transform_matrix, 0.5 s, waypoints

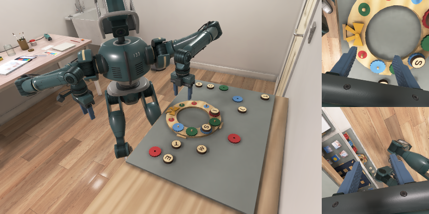R 373 -233 156, 0 0 -100, -84 -54 0, 54. L 378 236 154, 1 0 -100, 77 64 1, 68. Base. Camera 1195 -55 760, -77 16 -62, 26 96 -7
right matrix: 0.543 -0.840 -0.003 0.373 -0.840 -0.543 0.004 -0.233 -0.005 0.000 -1.000 0.156; gripper: 0.054
left matrix: -0.642 0.767 0.010 0.378 0.767 0.642 0.000 0.236 -0.007 0.008 -1.000 0.154; gripper: 0.068
base: 0.000 0.000 0.000

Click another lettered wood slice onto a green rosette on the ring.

right matrix: 0.543 -0.840 -0.003 0.374 -0.840 -0.543 0.003 -0.233 -0.004 0.001 -1.000 0.156
left matrix: -0.642 0.767 0.011 0.378 0.767 0.642 -0.002 0.237 -0.008 0.008 -1.000 0.154
base: 0.001 0.005 -0.048
